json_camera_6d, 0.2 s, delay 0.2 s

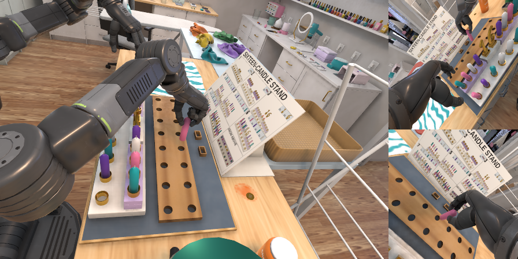R -23 -24 618, -20 76 62, 89 -13 44, 12, tips 15 34 124, 24 61 125, 6 62 125, -10 40 59, -21 40 53. L -225 -256 708, -20 76 62, -95 -31 8, 70, tips 15 -4 124, 24 -89 125, 6 -89 125, -10 -40 66, -21 -39 59. Base. Camera 508, 20 -76 -62
{"right": {"position": [-0.023, -0.024, 0.618], "rotation": [-0.413, -0.642, 0.645, 0.888, -0.128, 0.442], "gripper": 0.012, "thumb": [0.015, 0.034, 0.124], "index": [0.024, 0.061, 0.125], "middle": [0.006, 0.062, 0.125], "ring": [-0.010, 0.040, 0.059], "little": [-0.021, 0.040, 0.053]}, "left": {"position": [-0.225, -0.256, 0.708], "rotation": [-0.251, 0.572, -0.781, -0.947, -0.312, 0.075], "gripper": 0.070, "thumb": [0.015, -0.004, 0.124], "index": [0.024, -0.089, 0.125], "middle": [0.006, -0.089, 0.125], "ring": [-0.010, -0.040, 0.066], "little": [-0.021, -0.039, 0.059]}, "base": [0.000, 0.000, 0.000]}

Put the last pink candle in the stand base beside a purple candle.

{"right": {"position": [-0.054, -0.047, 0.526], "rotation": [-0.456, -0.634, 0.624, 0.867, -0.159, 0.472], "gripper": 0.000, "thumb": [0.016, 0.046, 0.120], "index": [0.023, 0.056, 0.123], "middle": [0.006, 0.056, 0.122], "ring": [-0.010, 0.041, 0.057], "little": [-0.021, 0.041, 0.052]}, "left": {"position": [-0.225, -0.256, 0.708], "rotation": [-0.251, 0.573, -0.780, -0.947, -0.312, 0.076], "gripper": 0.070, "thumb": [0.015, -0.004, 0.124], "index": [0.024, -0.090, 0.125], "middle": [0.006, -0.089, 0.125], "ring": [-0.010, -0.040, 0.066], "little": [-0.021, -0.039, 0.059]}, "base": [0.000, 0.000, 0.000]}
